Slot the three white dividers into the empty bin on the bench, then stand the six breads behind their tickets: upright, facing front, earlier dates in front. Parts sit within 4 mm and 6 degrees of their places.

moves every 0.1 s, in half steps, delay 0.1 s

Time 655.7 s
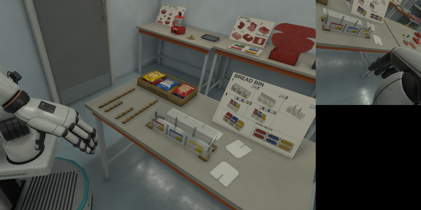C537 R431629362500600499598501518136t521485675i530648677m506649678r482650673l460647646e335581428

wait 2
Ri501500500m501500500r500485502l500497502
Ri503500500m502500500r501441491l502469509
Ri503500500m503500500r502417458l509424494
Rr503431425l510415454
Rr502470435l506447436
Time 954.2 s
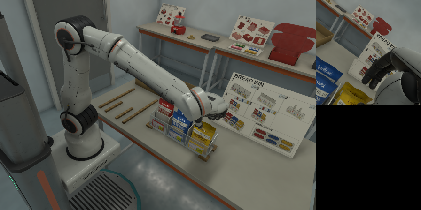C537 R556635410518595524557470576044t522534677i534599678m509599678r486557594l470555585e439553403

hold
hold
R500480502t500499500i500501500m500501500
R500460502t500493500i500507500m500507500
R498452500t500488500i500512500m500512500
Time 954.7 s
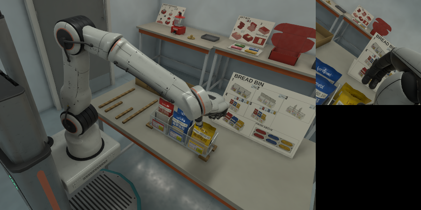C537 R556633410519595524557470576045t522534677i534599678m509600678r486557594l470555585e439553403

R498456500t500484500i500516500m500516500
R500474500t500483500i500517500m500517500
R500490502t500482500i500517500m500517500
Rt500487500i500512500m500512500
hold
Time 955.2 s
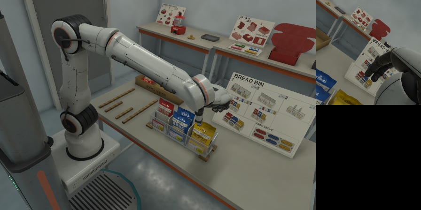C537 R556626410518595524557470576095t521508677i534625678m509625678r486557594l470555585e436553404

hold
Ri500501500 B497499500
B487494500
B473487500
B461481500
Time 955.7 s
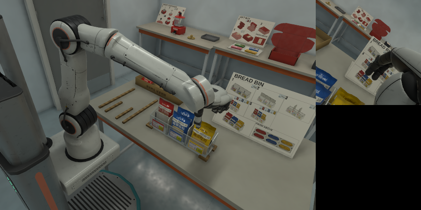C537 R555626407518595523557470577104t521504677i534629678m509629678r486557594l470555585e436553401

B455478500
B457479499
R500500500 B464483499
B477489500
B491497500
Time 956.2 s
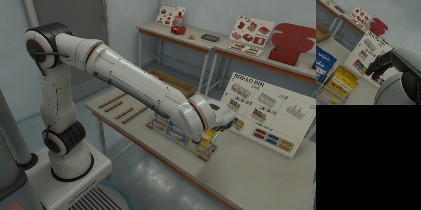C537 R550626382519595524557469576104t521504677i534629678m509629678r486557594l470555585e431553378

B499507500
B500517500
B497527500
B496537500
B495545501
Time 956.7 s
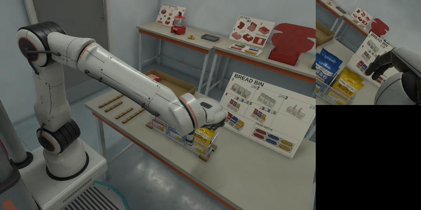C537 R543626386518595524557470576104t521504677i534629678m509629678r486557594l470555585e425553379

B494553501
B493559501
B493564500
B493566500
B493566501
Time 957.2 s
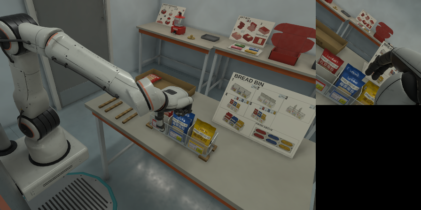C537 R516626403518595524557470576104t521504677i534629678m509629678r486557594l470555585e400553394

B493565501
B493565500
B494561500
B494555501
B495548501
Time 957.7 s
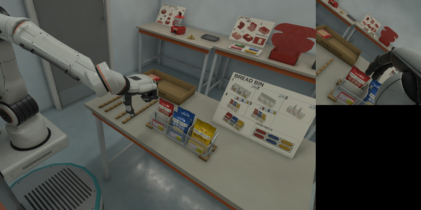C537 R486625422519595524557470577104t521504677i534629678m509629678r486557594l470555585e369553413

B496540500
B497531500
B497521500
B499510500
B504506500
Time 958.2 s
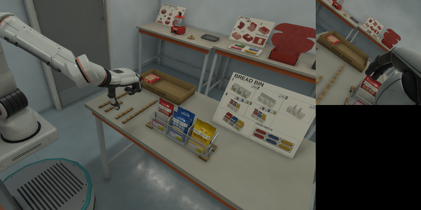C537 R471625431519595524557470577104t521504677i534629678m509629678r486557594l470555585e352553423

B513511500
B525522500
R497498508 B535530500
B539534500
B537532500
